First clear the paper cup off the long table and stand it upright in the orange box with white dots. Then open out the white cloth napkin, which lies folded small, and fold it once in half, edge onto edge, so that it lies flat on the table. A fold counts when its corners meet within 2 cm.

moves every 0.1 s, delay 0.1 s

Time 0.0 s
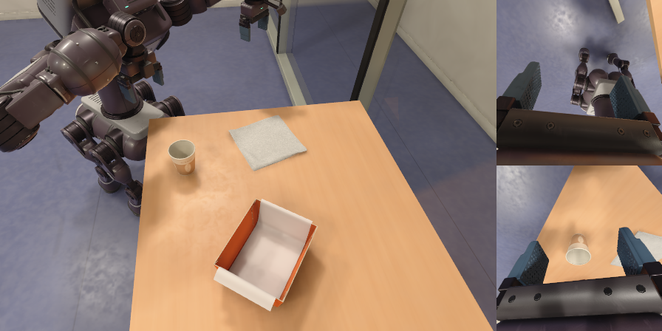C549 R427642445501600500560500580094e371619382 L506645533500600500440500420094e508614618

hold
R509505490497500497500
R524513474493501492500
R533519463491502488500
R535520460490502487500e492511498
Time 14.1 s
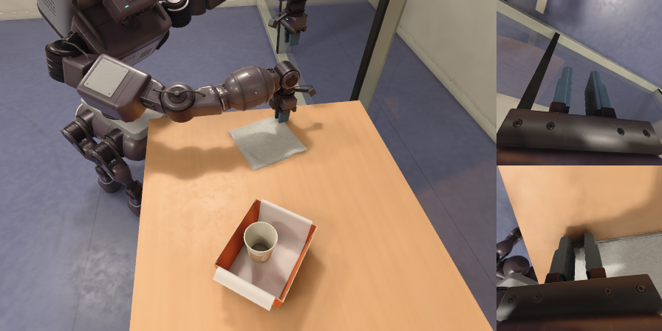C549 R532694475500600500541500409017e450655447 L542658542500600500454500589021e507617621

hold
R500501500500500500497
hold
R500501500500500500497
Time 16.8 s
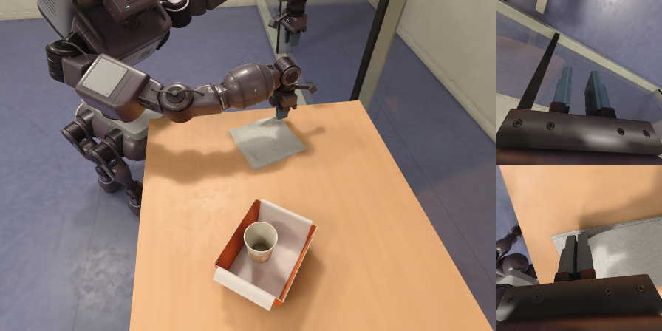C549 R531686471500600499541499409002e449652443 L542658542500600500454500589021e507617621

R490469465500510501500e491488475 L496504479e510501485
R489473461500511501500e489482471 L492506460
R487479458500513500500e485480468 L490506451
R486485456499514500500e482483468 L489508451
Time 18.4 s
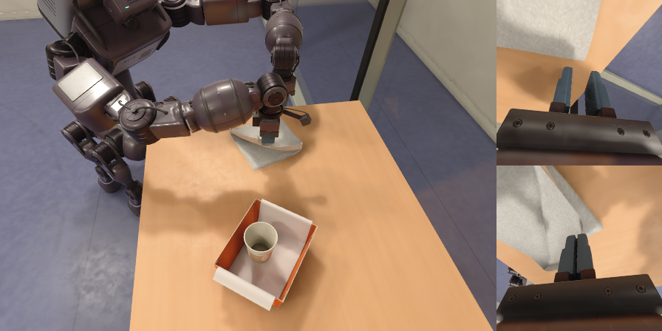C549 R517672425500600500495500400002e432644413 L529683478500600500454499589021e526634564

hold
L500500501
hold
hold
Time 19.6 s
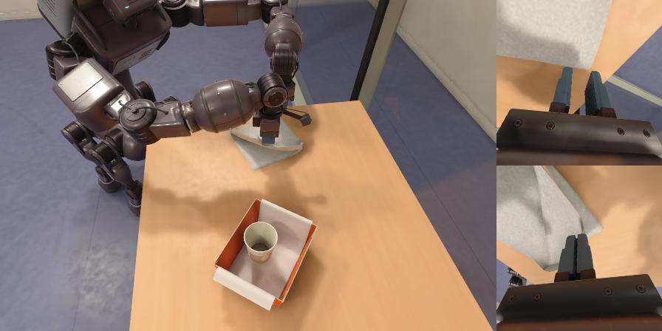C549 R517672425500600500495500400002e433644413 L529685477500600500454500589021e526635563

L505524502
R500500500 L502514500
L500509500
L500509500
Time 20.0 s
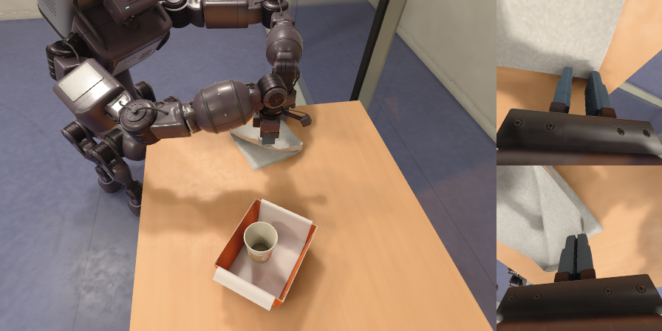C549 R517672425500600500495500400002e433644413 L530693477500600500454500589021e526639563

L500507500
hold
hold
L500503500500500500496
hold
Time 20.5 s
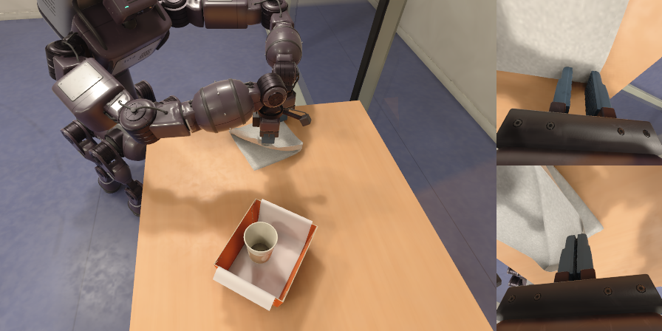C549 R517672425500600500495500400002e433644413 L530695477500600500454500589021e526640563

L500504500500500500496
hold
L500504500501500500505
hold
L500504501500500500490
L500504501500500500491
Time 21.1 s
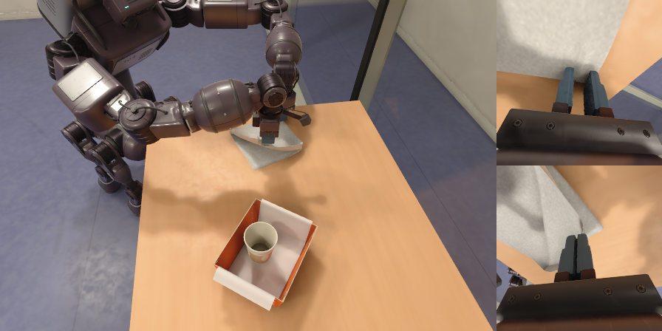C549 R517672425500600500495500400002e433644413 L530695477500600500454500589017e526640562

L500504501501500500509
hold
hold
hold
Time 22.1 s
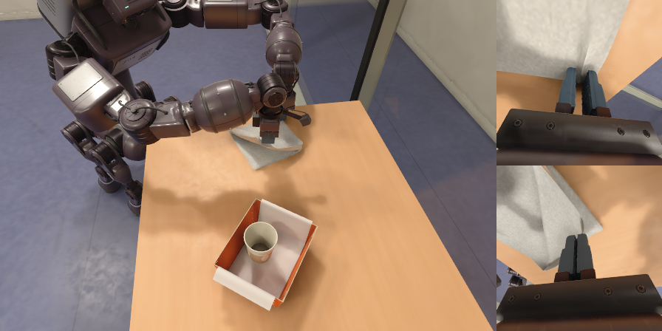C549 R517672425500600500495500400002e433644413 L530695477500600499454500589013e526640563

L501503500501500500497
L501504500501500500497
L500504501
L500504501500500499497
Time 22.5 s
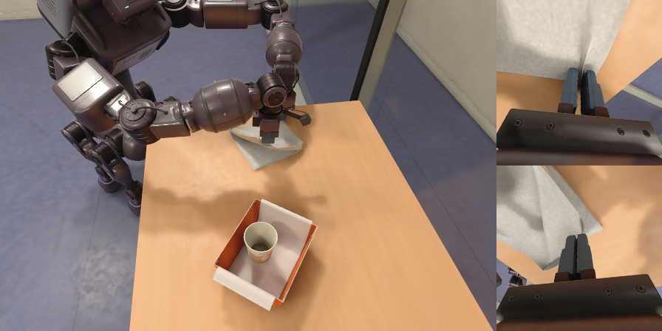C549 R517672425500600500495500400002e433644413 L530695477500600500454500589009e526640563

hold
L500503501501500500495
hold
hold
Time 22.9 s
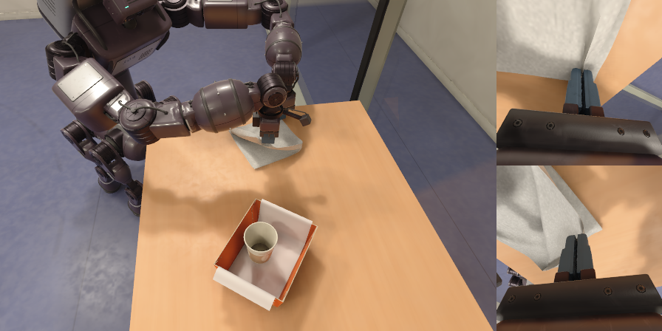C549 R517672425500600500495500400002e433644413 L530695477500600500454500589002e526640563

hold
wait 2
R502483497497503490500 L501480502500498500500e500487503
R504464493494507481500 L501457504500494500500e500477506
R504453488496513480500 L501442506500488500500e499473508
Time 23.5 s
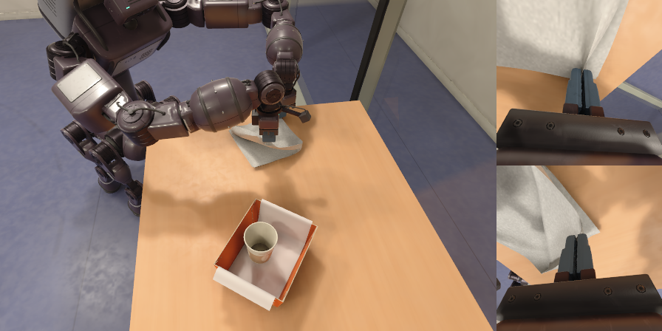C549 R518668424510599497492497400002e431644411 L531690478500600500452500588002e526639563

R507457485500518484500 L500445509500483500500e498476507
R512463480502521487500 L503449509500481501500e498477508
R512461479502522488500 L502448509500480501500e498477507
R512457480502522487500 L501444510499479499500e497477508
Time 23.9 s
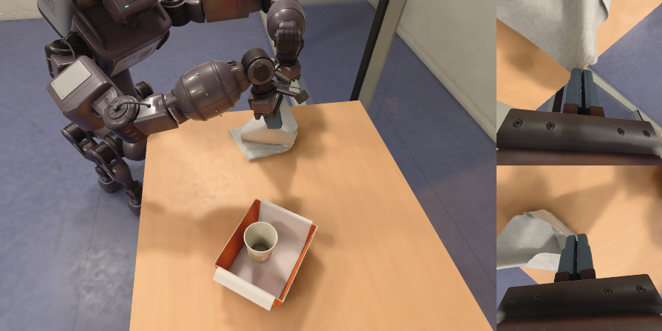C549 R521649417531595490465502406002e427637406 L531666481500600500432500573002e526627567

R513456480503522487500 L500445510498479498500e496477509
R514459479504521487500 L500447510495480496500e496478511
R515460478505520487500 L500448509493480494500e495478514
R516459478505520487500 L499447509492480493500
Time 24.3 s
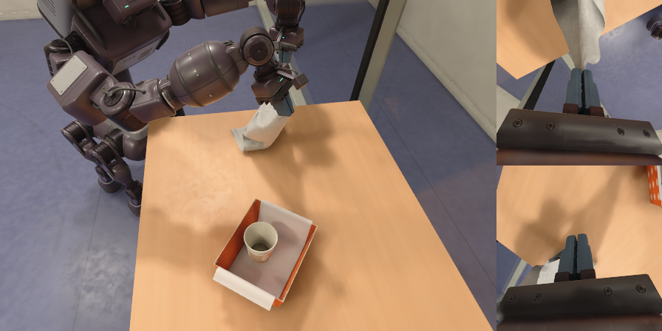C549 R527630408544588483439516423002e428628408 L531642486505600494413507548002e524617571

R516456479505520486500 L498445509491480493500
R517457480505519484500 L498445508490480494500
R520459480506518483500 L499446505489481494500
R521459481507517482500 L499446502487481493500e493479503
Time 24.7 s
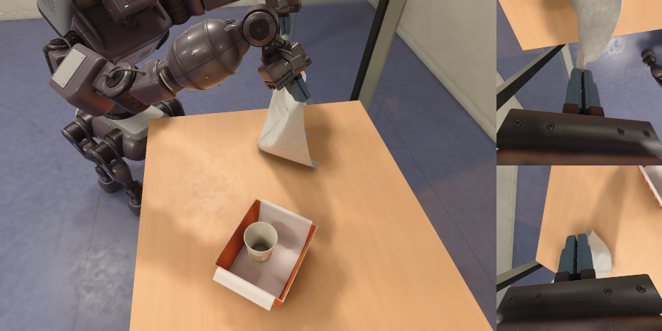C549 R534611399557579476425537445002e431618414 L530618489518597484404521518002e522609575

R521458483506517480500 L499447501487481493500e492478502
R521464485504515476500 L501456497490483496500
R518477486502511474500 L500470491493486501500
R499503487501507486500 L488497488499491506500
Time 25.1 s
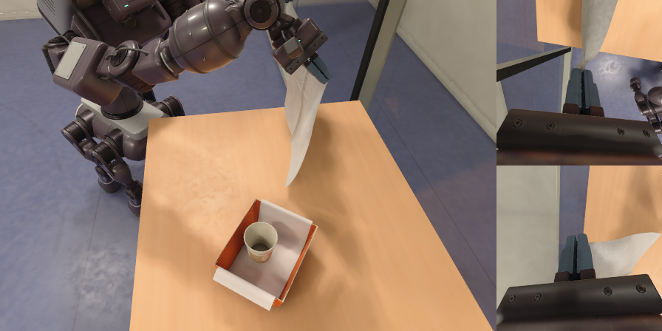C549 R542594392573560467431565467002e435609422 L530597489531592475405529488002e518600575

R476522489502504501500 L472519490504497509500
R461529493503502509500 L459529493507500510500
R455532495503501513500 L455532495507500511500
R456538495504501515500 L456537494509500512500e503508487
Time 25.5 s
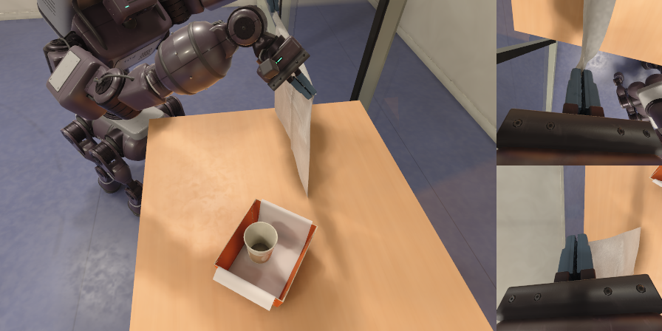C549 R532603388570562465429565473002e426618409 L517604485520596482403517484002e519600569

R458542494505501516500 L459540494511500512500e502506485
R459542495506500516500 L459540494511500511500
R458540495506500515500 L459539495510501510500
R459540495505500514500 L460540495506501507500
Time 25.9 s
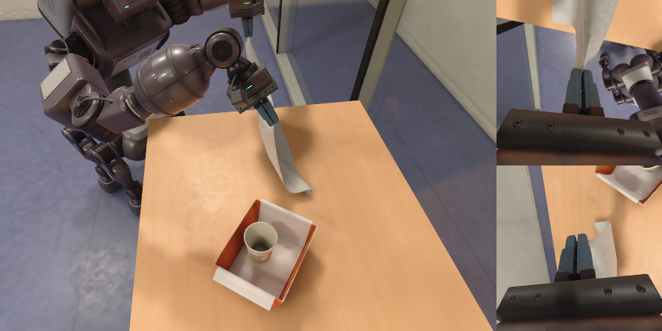C549 R514620385555578469416550478002e415627397 L499621483504600497401504486002e520603563

R460542495504500512500 L462540494502500503500
R461542496504500511500 L462540494e501509485
R461542495504500511500 L462539495
R461542495504500511500 L462539495
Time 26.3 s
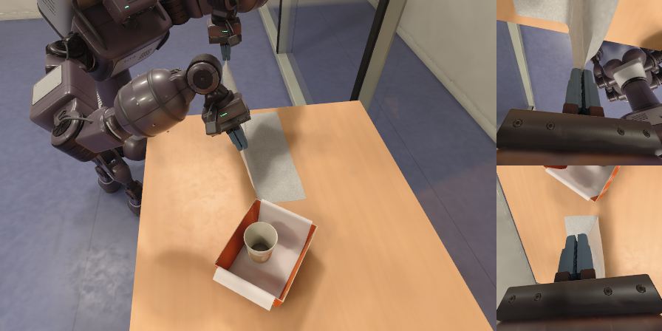C549 R497637383541587473409537481002e402635389 L482639480500600500401500486002e521609556

R461542495504500510500 L463540495
R461541495505500510500 L462540495
R461540496506500510500 L462539495
R461540496506500510500 L462539495e494514469
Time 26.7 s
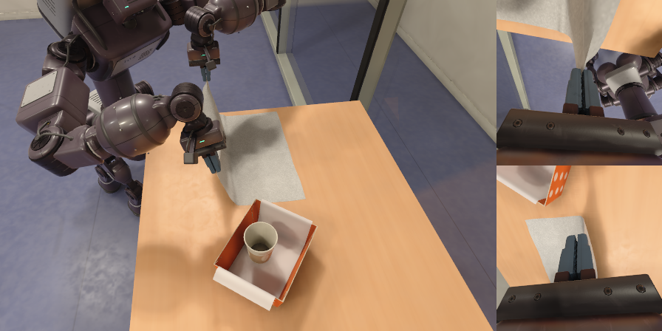C549 R480655381528594479405525484002e388642384 L466656478500600500401500486002e521615545

R461541495505500510500 L462540495e492515467
R461539494506500510500 L461539494
R461538494508500510500 L461538494
R460537495509500510500 L460537495
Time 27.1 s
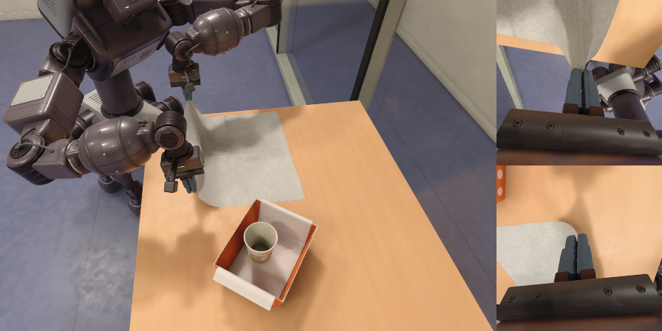C549 R464672378514598487402512485002e374647381 L449673475500600500401500486002e517622530

R460536495509500510500 L460536495
R464532495507500508500 L464532495
R469527496505500506500 L469527496
R473523497 L473523497e482514477
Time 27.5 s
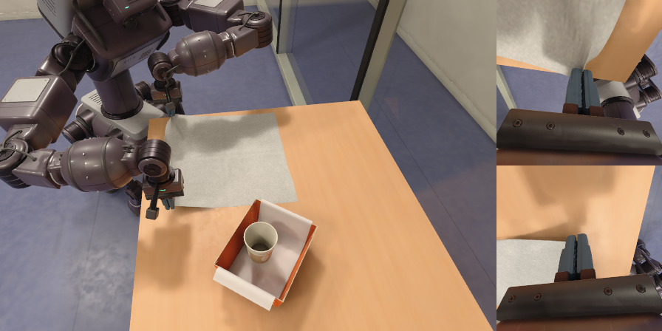C549 R447687376502600499401501486002e361649381 L433688473500600501401500486002e509632514

R476519497 L476520497e484511481
R485511498 L486511498
L495504500
R501501500
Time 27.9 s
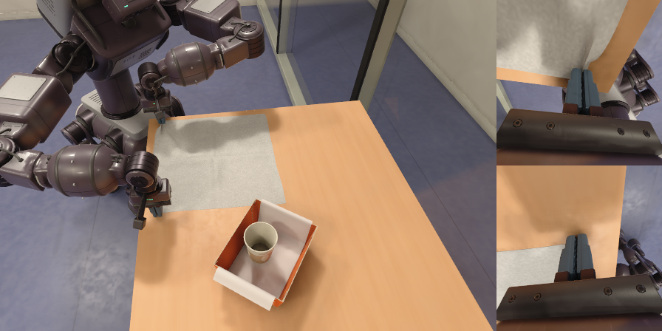C549 R439693375500600500401500486002e352648381 L425694472500600500401500486002e503637506

L500500500
hold
R500500500
hold
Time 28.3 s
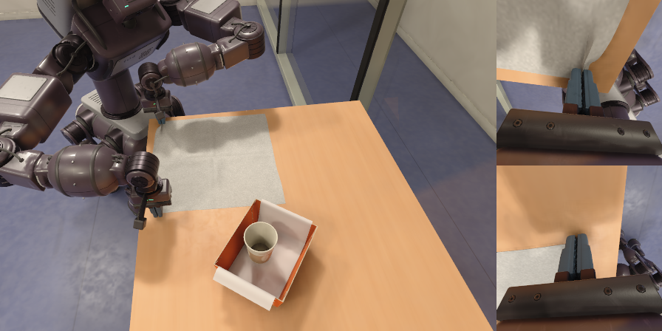C549 R439694375500600500401500486002e352648381 L425695472500600500401500486002e503637506

R499499499 L500499499
hold
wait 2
R501499500500500500513 L500500500500500500526
R502497500500500500528 L500498500500500500525
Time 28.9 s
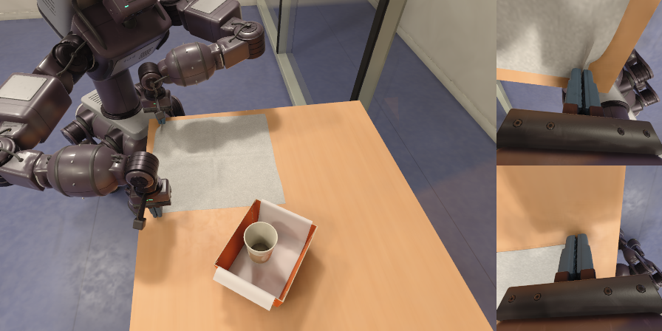C549 R439693375500600500401500486002e352648381 L425694472500600500401500486002e503637506

R502496500 L499488499
R501496500 L498478497500500500518
R498500500 L496475494
R494505500 L494478492
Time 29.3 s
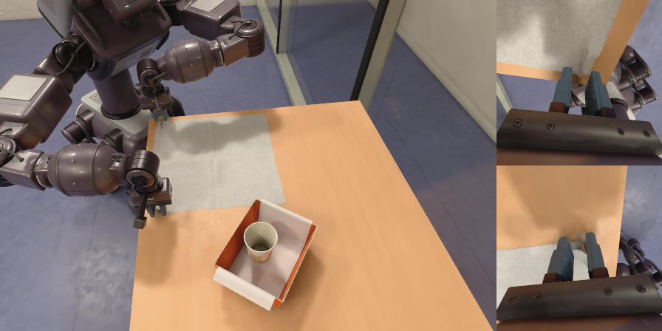C549 R440692375500600500401500486028e353648381 L424689471500600500401500486021e502634506

R488506499 L496487494
R484502498
R482499498 L500500500
R484498498500500500496
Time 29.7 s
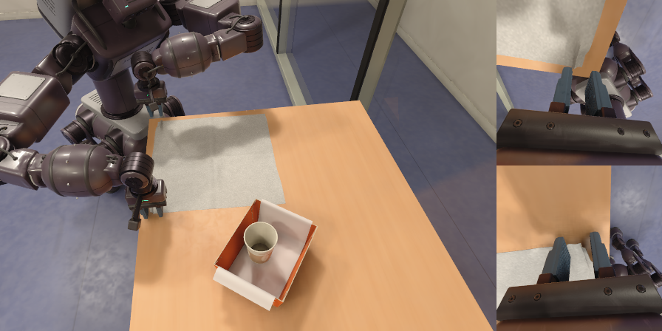C549 R435694374500600500401500486030e348646381 L423683469500600500401500486021e501630504

R495489501
R507480505500500500491
R514475507
R513477507
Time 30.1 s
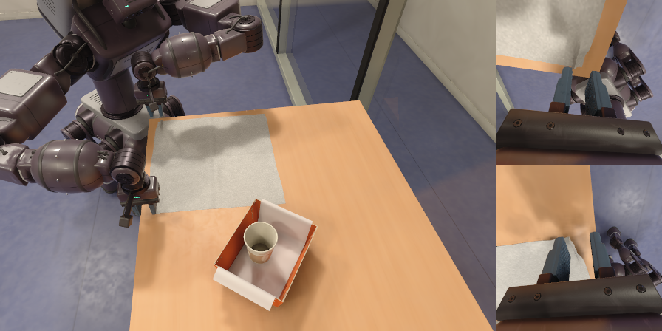C549 R433689375500600500401500486030e346643382 L423683469500600500401500486021e501630504

R508485505
hold
hold
hold
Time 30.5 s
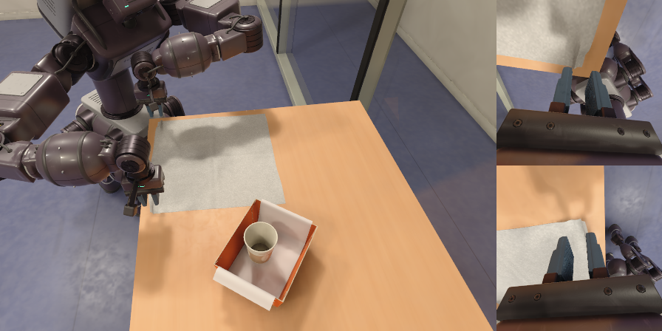C549 R436682377500600500401500486021e349643381 L423683469500600500401500486021e501630504

hold
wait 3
L499500500
hold
hold
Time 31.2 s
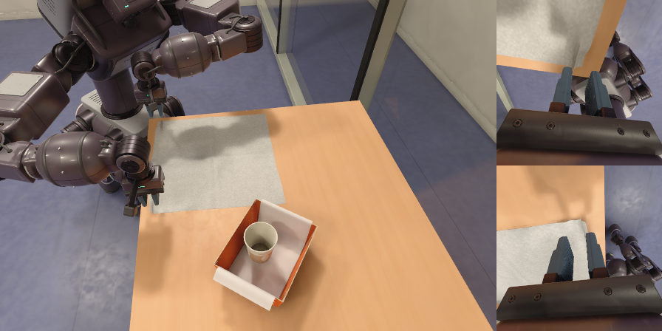C549 R436682377500600500401500486021e349643381 L423683469500600500401500486021e501630504

hold
R500514495500497500500 L503514505500502500500
R500526490500494501500 L506526510500503500500
R500527492501495501500 L506526509
R500519496500497500500 L503518504499501500500e503508503
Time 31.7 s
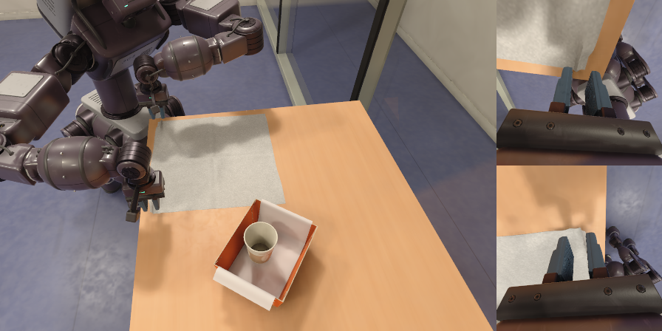C549 R436688375500600500402500482021e350645381 L424689471500600500401500488021e502634505

R499512498 L500512502e501504501
R500511500 L500511501e500505500
R500508500
hold
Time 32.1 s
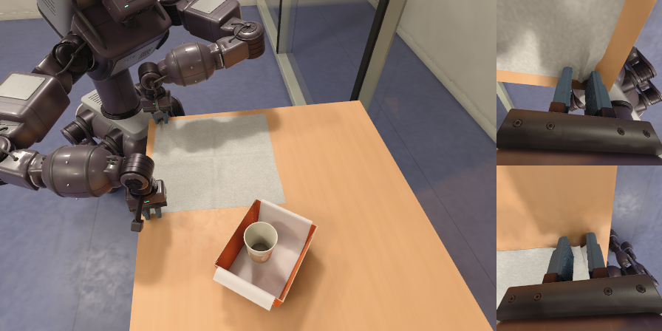C549 R436695374499600500402499479021e350648381 L424695472500600499401500489021e503637506

R500502500 L501503500
hold
hold
R500502500500500500496 L501503500501500500495
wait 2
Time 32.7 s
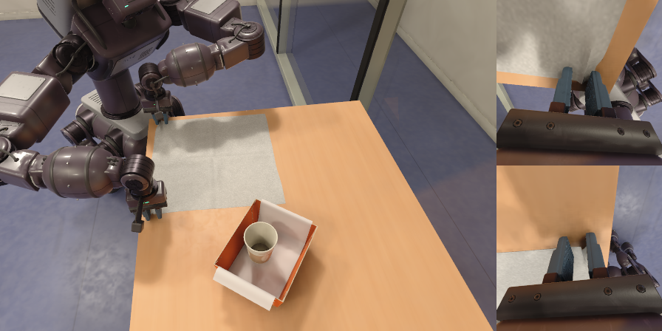C549 R436695374500600500402500479021e349648381 L424695472500600500401500489021e503637506

hold
R500502499500500501496 L500503500500500500496
hold
hold
